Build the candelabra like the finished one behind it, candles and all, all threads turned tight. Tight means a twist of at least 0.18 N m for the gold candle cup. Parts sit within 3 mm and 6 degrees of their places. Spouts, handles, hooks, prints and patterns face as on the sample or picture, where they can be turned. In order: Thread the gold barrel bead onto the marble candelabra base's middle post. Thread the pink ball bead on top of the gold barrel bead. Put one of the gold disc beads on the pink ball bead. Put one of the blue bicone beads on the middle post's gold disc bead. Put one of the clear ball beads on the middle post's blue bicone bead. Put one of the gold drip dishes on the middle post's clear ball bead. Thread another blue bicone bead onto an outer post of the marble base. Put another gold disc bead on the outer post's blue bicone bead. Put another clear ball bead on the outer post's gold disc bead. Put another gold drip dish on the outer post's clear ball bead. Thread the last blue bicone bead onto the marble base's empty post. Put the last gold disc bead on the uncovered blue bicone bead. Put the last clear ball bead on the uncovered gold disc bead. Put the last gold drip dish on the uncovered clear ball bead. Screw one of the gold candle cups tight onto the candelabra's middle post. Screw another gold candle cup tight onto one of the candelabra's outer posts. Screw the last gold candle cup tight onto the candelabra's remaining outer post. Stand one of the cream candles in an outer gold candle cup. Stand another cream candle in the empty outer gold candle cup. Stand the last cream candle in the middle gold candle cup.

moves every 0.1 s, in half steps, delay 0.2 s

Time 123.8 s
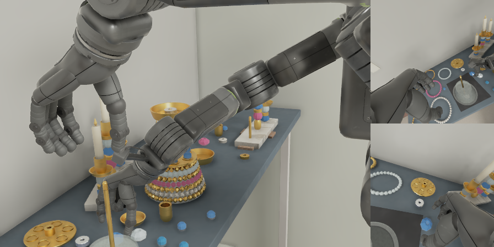C519 R452618446482596480425500566043t515507624i515587625m507544574r490540566l479539560e532562499 L463546376508598518591500458047t515484624i521422626m504422625r488422622l473420609e546498313

Rt500506500i500495500
R501500502499498498500t500511500i500489500
Rt500506500i500493500
R501500502500498500500t500504500i500496500r500500499
R501510502500500500500t500499500i500498500r501500500
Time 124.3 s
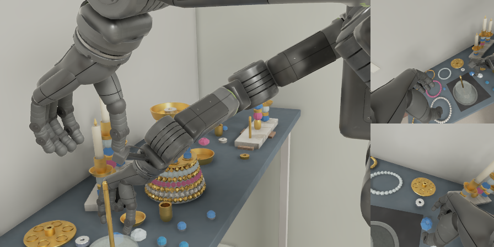C519 R452618446483596479424500565032t515514624i515579626m507544574r490540566l479539560e532562499 L463546376508598518591500458047t515484624i521422626m504422625r488422622l473420609e546498313

R501522502500502500500t500503500i500496500r500500501
R500530500t500504500r500500501
R500528500t500503500i500497500r499500500
R501522502t501508499i501491498m500500498r500500498l500500498
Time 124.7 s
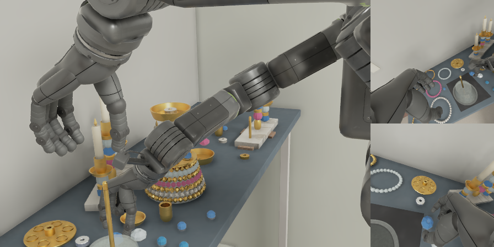C519 R452621446483596479424500565028t515516624i515575626m507544574r490540566l479539560e533563498 L463546376508598518591500458047t515484624i521422626m504422625r488422622l473420609e546498313

R501514502t500501500i500499500m499500500r500500499l500501500
Ri500503500l500500501
Ri499505501r500500501l500500501
Rm500500501
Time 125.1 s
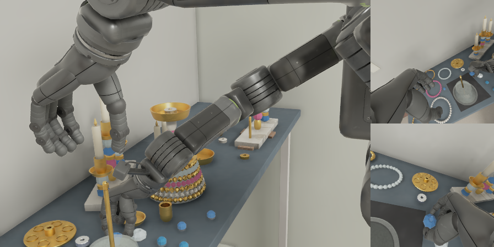C519 R452626446483596479424500565021t515521624i516571625m506544573r490540565l479539559e534565497 L463546376508598518591500458047t515484624i521422626m504422625r488422622l473420609e546498313

hold
Rt500503500i500497500
Rt500505500i500494500
R501498502500502500500t500505500i500494500
Rt500504500i500495500
R501500502500502500500t500501500i500497499
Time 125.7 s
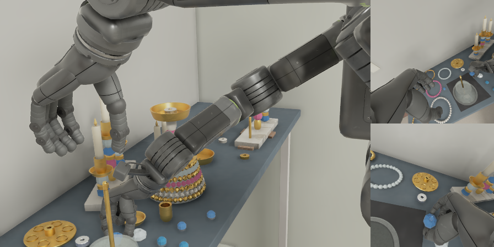C519 R452626446483596479424500565021t515522624i515572626m506544574r490540566l479539560e534565497 L463546376508598518591500458047t515484624i521422626m504422625r488422622l473420609e546498313

R501500502500502500500t501507499i501492498m500500498r500500498l500500499
Rt501512497i502487497m500500497r500500497l501500497
R501498502498502501500t501514497i502486497m500500497r500500497
Rt501514496i501486496m500500497r500500497l501501497
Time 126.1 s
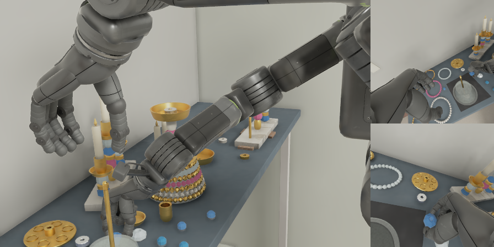C519 R452626446482596480425500567018t515524624i515569625m506544574r490540566l478539559e534565496 L463546376508598518591500458047t515484624i521422626m504422625r488422622l473420609e546498313

Rm500500497r500500497
Rm500500497r500500497l500500498
R502496503t501514497m500500497r500500497l500500498
R502480506500502500500
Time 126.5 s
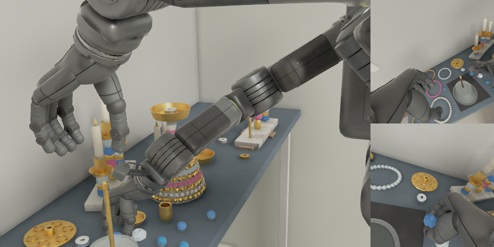C519 R452626446482596479426500567016t515524624i515568625m506544570r490540562l479540556e534565496 L463546376508598518591500458047t515484624i521422626m504422625r488422622l473420609e546498313

R503460513500504500500m500500497r500501497l500501498
R506432528500508500500e489474534
R514414545500512500500i502487497m500500497l500501498e488466550
R519402554500512500500e490460559
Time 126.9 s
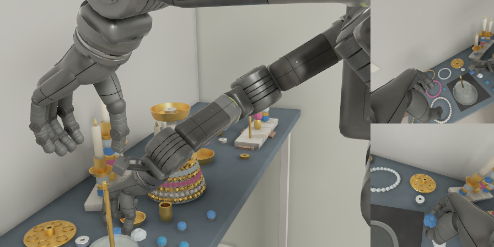C519 R452622447481596480427500568016t515524624i515568625m506544566r490540559l479540553e533564498 L463546376508598518591500458047t515484624i521422626m504422625r488422622l473420609e546498313

R520400558499512498500m500501498r499501499l500501499e488444563
R522400561500512497500e489436561
R525400562502512499500e491426560
R526402563500512500500r500502499e498432560
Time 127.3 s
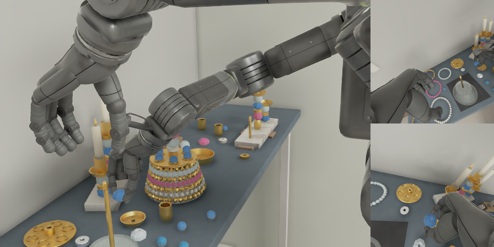C519 R455603457479596481433500574016t515525624i515568625m506544563r490541557l478541551e531556510 L463546376508598518591500458047t515484624i521422626m504422625r488422622l473420609e546498313

R529402566500510500500e507442561
R532406571499510498500
R538412575500508497500
R544420580502506499500e528446569
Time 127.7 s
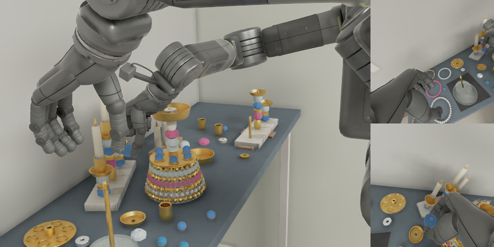C519 R460583470478596483439500579017t515525624i515568625m506545563r490543556l478542551e531543524 L463546376508598518591500458047t515484624i521422626m504422625r488422622l473420609e546498313

R549430583500504500500e538442575
R558446592e551458579
R565464594499502498500e565476584
R571482595
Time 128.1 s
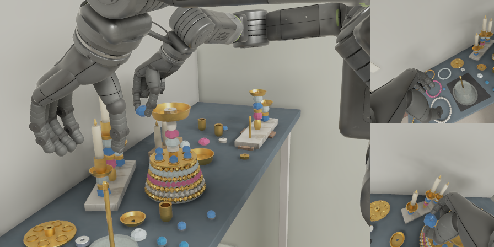C519 R469567485477596485443500582017t515525624i515568625m506545563r490543556l478542551e537533538 L463546376508598518591500458047t515484624i521422626m504422625r488422622l473420609e546498313

R573494595500502500500
R572504593502504499500
R572510593500506497500
R573512590499508498500e602502557
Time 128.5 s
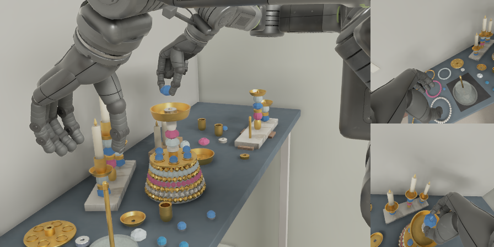C519 R483562505477596484444500583017t515525624i515568625m506545563r490543556l478542551e553530555 L463546376508598518591500458047t515484624i521422626m504422625r488422622l473420609e547498313

R574518592500512500500e608500551
R574524589500514500500e606502539
R575530586499516498500e609506532
R575532586500518500500e608500522
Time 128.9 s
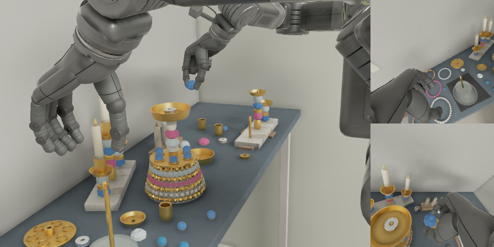C519 R498565524476596486449500586017t515525624i515568625m506545563r490543556l478542551e574531568 L463546376508598518591500458047t515484624i521422626m504422625r488422622l473420609e547498313

R574538582502520499500e605504515
R574544579502522499500e605508508
R573548578500524500500
R573554575500526500500
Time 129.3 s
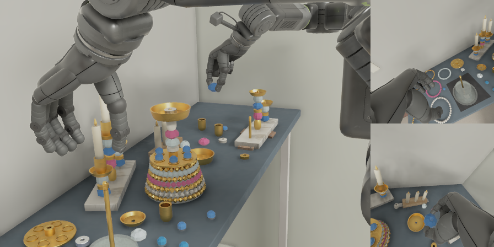C519 R513572541475596489460500592017t515525624i515568625m506545563r490543556l478542551e597532573 L464546376508598518591500458047t515484624i521422626m504422625r488422622l473420609e547498313

R572556570500528500500
R571560569499530498500t500514497
R571562569499530498500
R567562564502530499500
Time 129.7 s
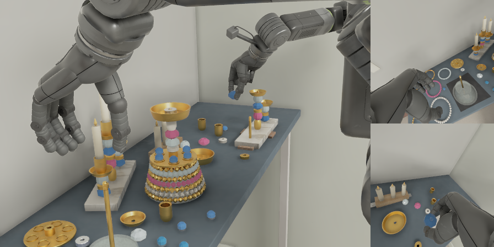C519 R529583557473596494477500597017t515525624i515568625m506545563r490543556l478542551e617532572 L464546376508598518591500458047t515484624i521422626m504422625r488422622l473420609e546498313

R561558559502528499500
R544548547500522500500
R530538535500516500500
R513520520500510500500
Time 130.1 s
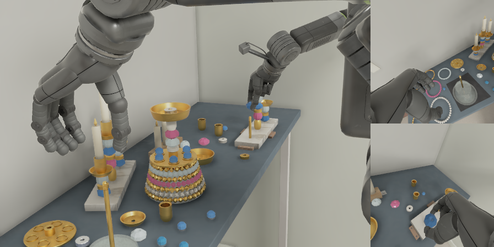C519 R543595570473596500498500600017t514525624i515568625m506545563r490543556l478542551e628529570 L464546376508598518591500458047t515484624i521422626m504422625r488422622l473420609e546498313

R503508508
R498500501
hold
hold
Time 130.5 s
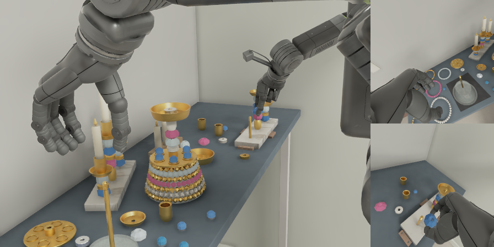C519 R547601575473596501506500600017t514525624i515568625m506545563r490543556l478542551e630529569 L464546376508598518591500458047t515484624i521422626m504422625r488422622l473420609e547498313

hold
R496500501
hold
R496500501
hold
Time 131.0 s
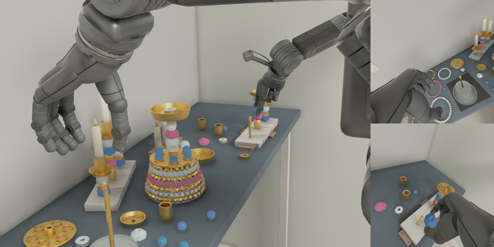C519 R547601575473596501506500600017t514525624i515568625m506545563r490543556l478542551e630529569 L464546376508598518591500458047t515484624i521422626m504422625r488422622l473420609e546498313

hold
hold
R486500505
R476500511
R471504512
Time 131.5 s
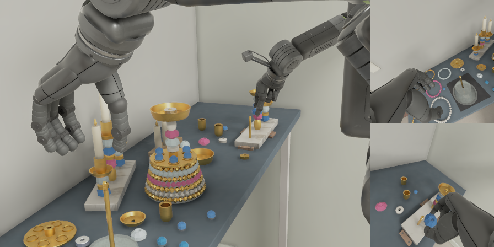C519 R547601575473596501506500600017t514525624i515568625m506545563r490543556l478542551e630529570 L464546376508598518591500458047t515484624i521422626m504422625r488422622l473420609e547498313

R476506511
R485508507
R494508502
R500508500
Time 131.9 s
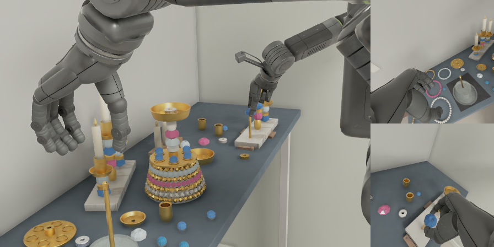C519 R542602577473596501506500600017t514525624i515568625m506545563r490543556l478542551e626531570 L464546376508598518591500458047t515484624i521422626m504422625r488422622l473420609e547498313

R501508502
hold
R498502501
hold
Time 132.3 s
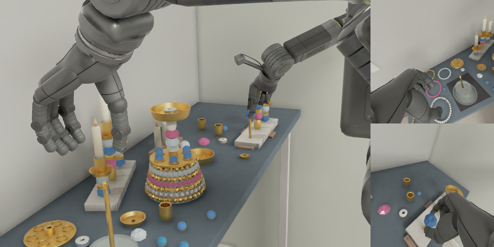C519 R542604577473596501506500600017t514525624i515568625m506545563r490543556l478542551e625532571 L464546376508598518591500458047t515484624i521422626m504422625r488422622l473420609e547498313

hold
R498522501
R498544501
R500558500
R498558501
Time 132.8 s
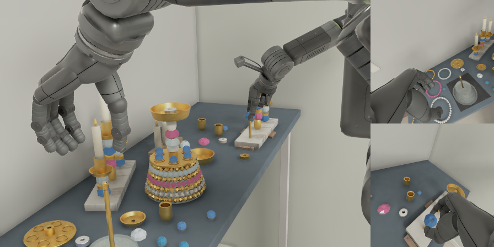C519 R542607577473596501506500600017t514525624i515568625m506545563r490543556l478542551e625533571 L464546376508598518591500458047t515484624i521422626m504422625r488422622l473420609e546498313

R498556501e478518502
R500550500t502514497
R497528500
hold
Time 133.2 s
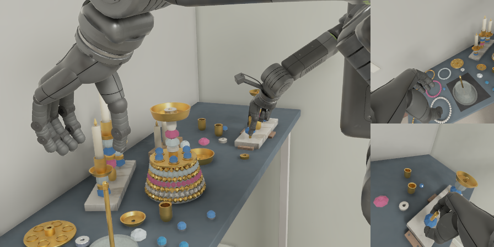C519 R542619577473596501506500600017t514525624i515568625m506545563r490543556l478542551e621537571 L464546376508598518591500458047t515484624i521422626m504422625r488422622l473420609e546498313

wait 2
Rt502511498i502489498
R498500501500498500500t500504499i500496499
Rt500499500i500501500
R498496501t500499500i500501500
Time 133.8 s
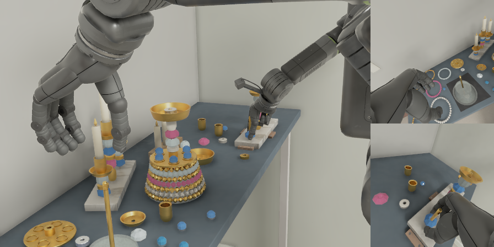C519 R542621577473596501506500600017t515525624i515569625m506545563r490543556l478542551e620539571 L464546376508598518591500458047t515484624i521422626m504422625r488422622l473420609e547498313

R498474501t500498500i500502500
R498446501500502500500t500498500i500502500
R500428503t500495500i500505500m500500502r500499501l500499501
R500424503t500490500i500510500m500499506r500499502l500500503
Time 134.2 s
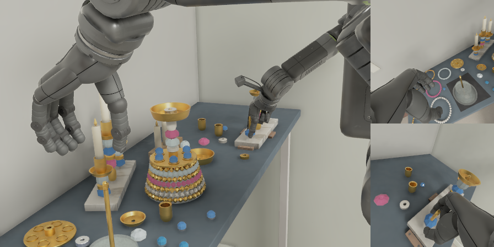C519 R541617577473596501506500600020t514523624i514571625m506545563r490543556l478542551e621538571 L464546376508598518591500458047t515484624i521422626m504422625r488422622l473420609e547498313

R497432492t500490500i500510500m500498507r500498506l500499504
R492442476500498497500t501493500m500499507r500499504l501497504
R476462450499494496500m500500506r500497504l501498504
R465486429501492494500r500498503l501499503
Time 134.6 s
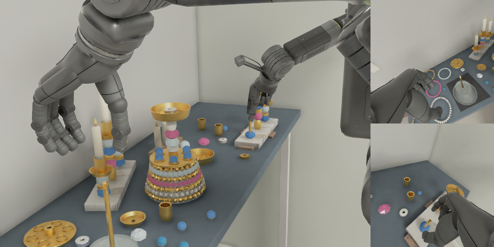C519 R541603576473596502506500600034t514513624i514581626m506543569r490541560l478541555e625532571 L464546376508598518591500458047t515484624i521422626m504422625r488422622l473420609e547498313

R464528421499492493500t500499500r500499503
R473564422499492493500l500500502e427550501
R482582431499494493500r500501502e434552496
R487578437499494496500e441552490
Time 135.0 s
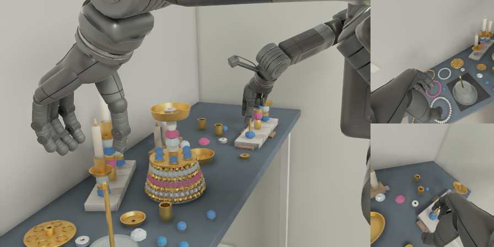C519 R536603562477597500501500600037t515511624i514583625m506543574r490539564l479539558e616537572 L464546376508598518591500458047t515484624i521422626m504422625r488422622l473420609e547498313

R493566452500496497500
R497548470500496497500r500500501
R499526486
hold
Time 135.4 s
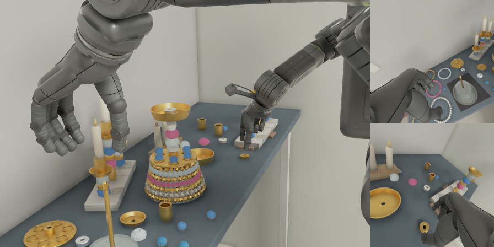C519 R534619550480598500497500600037t515511624i514583625m506543574r490540565l478539559e604548570 L464546376508598518591500458047t515484624i521422626m504422625r488422622l473420609e546498313

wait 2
R498500501
R498502501t500503500i501497500
R500514500t500508500i501492500
R501528502t500512500i500488500
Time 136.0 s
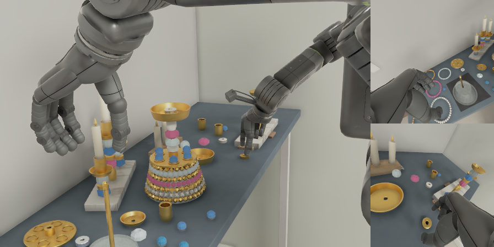C519 R533621548481598499496500600037t515511624i514583625m506543574r490540566l478539559e602550569 L464546376508598518591500458047t515484624i521422626m504422625r488422622l473420609e547498313

R501530502t500511500i500488500
R498522501t500510500i500489500
R500512500t500508500i500494500
R498504501500502500500t500503500i500496500
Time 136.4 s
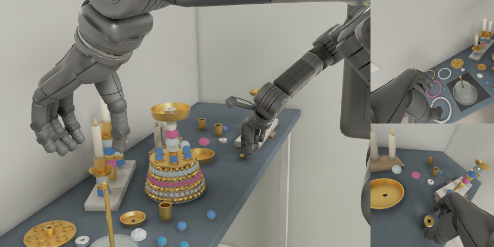C519 R534626548481598499496500600019t515523624i515570626m506543574r490540566l478539559e602552569 L464546376508598518591500458047t515484624i521422626m504422625r488422622l473420609e547498313

R500502503t500500499i500497499
R500502503500502500500t500505499i501492498m500500499r500501499l501500499
R500502503500502500500t501510497i502487496m500500497r500500497l501500497
R500502503500502500500t501514497i502486496
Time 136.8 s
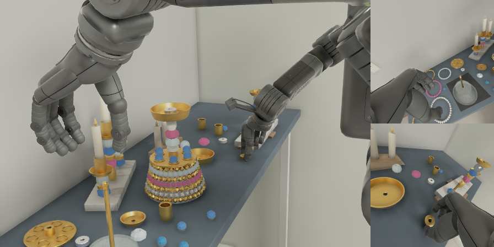C519 R533626548480598499497500600014t515526624i515566626m506543574r490540566l478539559e602553568 L464546376508598518591500458047t515484624i521422626m504422625r488422622l473420609e547498313

R500502503500502500500m500500497r500500497l501500497
R500502503500502500500m500500497r500500497l501501498
Rm500500497r500500497l501501498
Rm500500497r500500497l500500498
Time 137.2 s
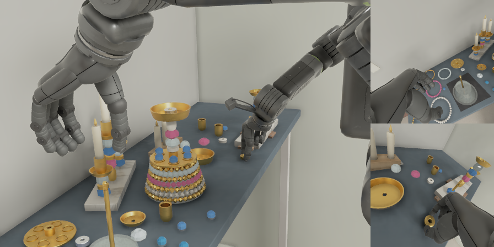C519 R533626548480598499499500600012t515526624i516563625m506543570r490540562l479539556e602553568 L464546376508598518591500458047t515484624i521422626m504422625r488422622l473420609e547498313

hold
Rm500500497r500501497l500500498
R500498503
R502482506m500500497l500501498
R507460512500502500500t501512497i501490497m500501498r499501499
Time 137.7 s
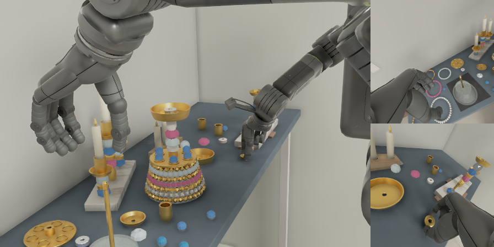C519 R533626548480598499499500600013t515526624i516563625m506544566r490540559l479540553e601553568 L464546376508598518591500458047t515484624i521422626m504422625r488422622l473420609e547498313

R519436528t501508498i501494498l500501499
R531422544500504500500t501506499i501495499r499502500l500501500e553440517
R538414559500504500500m500500501e569428515
R540416568500504500500l500500501e576426507
